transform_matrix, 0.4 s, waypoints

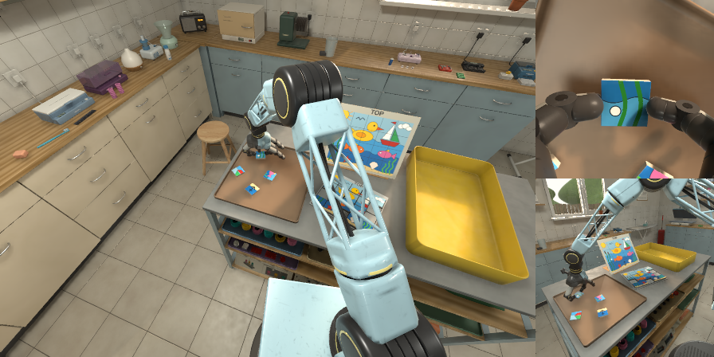R 819 363 35, 25 1 -97, 18 -98 4, 41, tips 0 -33 158, 30 117 164, 0 32 161, -30 116 164. Base. Camera 15 215 843, 62 8 -78, 14 -99 0
matrix: 0.952 0.179 0.247 0.819 0.183 -0.983 0.007 0.363 0.244 0.039 -0.969 0.035; gripper: 0.041; thumb: 0.000 -0.033 0.158; index: 0.030 0.117 0.164; middle: 0.000 0.032 0.161; ring: -0.030 0.116 0.164
base: 0.000 0.000 0.000

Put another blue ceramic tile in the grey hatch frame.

matrix: 0.809 0.548 0.211 0.787 0.538 -0.836 0.108 0.308 0.236 0.026 -0.972 0.056; gripper: 0.026; thumb: 0.000 -0.030 0.157; index: 0.030 0.116 0.164; middle: 0.000 0.028 0.160
